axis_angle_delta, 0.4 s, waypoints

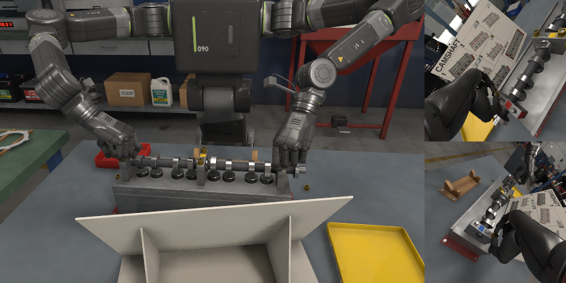R 476 -186 162, 0 0 -100, -7 100 0, 2, tips 18 34 106, 19 58 108, 6 45 63, -10 42 56, -22 41 51. L 472 206 162, -1 0 -100, -90 44 1, 2, tips 18 -34 106, 18 -57 108, 7 -45 63, -10 -42 56, -22 -41 51. Base. Camera 1078 128 582, -86 -13 -50, -13 99 -2

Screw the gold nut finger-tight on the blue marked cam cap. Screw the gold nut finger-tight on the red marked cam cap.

right position: 0.1 -0.2 0.0; rotation: -0.01 -0.02 -1.00 23.0; gripper: 0.0; thumb: 0.0 0.5 -0.3; index: 0.1 -0.9 -0.5; middle: 0.0 0.0 0.1; ring: 0.0 0.0 0.0; little: 0.0 0.0 0.0
left position: 0.1 -0.1 0.0; rotation: -0.01 -0.01 -1.00 22.8; gripper: 0.0; thumb: 0.1 -0.7 -0.3; index: 0.1 0.8 -0.4; middle: 0.0 -0.1 -0.1; ring: 0.0 -0.1 -0.1; little: 0.0 0.0 0.0
base: 0.0 0.0 0.0
